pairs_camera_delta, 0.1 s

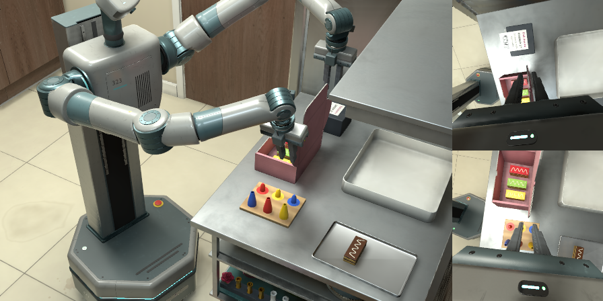R 186 17 1622, 18 54 83, 87 31 -39, 24. L 357 -210 1825, 5 72 69, 87 32 -39, 24. Base. Camera 2040, 0 -78 -62

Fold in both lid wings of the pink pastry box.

R: position x=+2 y=+1 z=+6 | L: position x=+1 y=+4 z=+3 | base forward=+0 left=+0 turn_left=+0.0
